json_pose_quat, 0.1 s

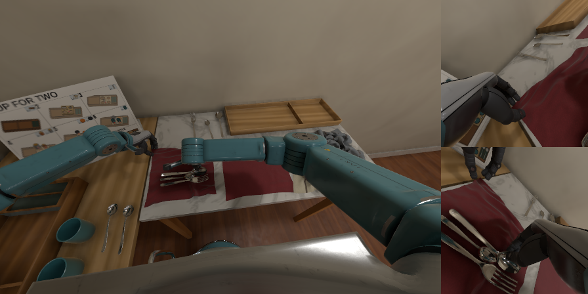R 445 49 868, -14 0 -99, 99 1 -14, 0, tips 14 39 124, 20 50 125, 4 52 124. L 535 232 893, 0 -11 -99, -98 21 -3, 21, tips 15 -29 125, 21 -65 126, 4 -65 125. Base. Camera 127 -9 1402, 60 -8 -79, -13 -99 0
{"right": {"position": [0.445, 0.049, 0.868], "rotation": [0.050, -0.703, -0.708, 0.052], "gripper": 0.000, "thumb": [0.014, 0.039, 0.124], "index": [0.020, 0.050, 0.125], "middle": [0.004, 0.052, 0.124]}, "left": {"position": [0.535, 0.232, 0.893], "rotation": [0.031, 0.628, -0.777, 0.043], "gripper": 0.021, "thumb": [0.015, -0.029, 0.125], "index": [0.021, -0.065, 0.126], "middle": [0.004, -0.065, 0.125]}, "base": [0.000, 0.000, 0.000]}

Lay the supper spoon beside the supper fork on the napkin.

{"right": {"position": [0.446, 0.048, 0.868], "index": [0.020, 0.049, 0.125]}, "left": {"middle": [0.004, -0.064, 0.125]}}
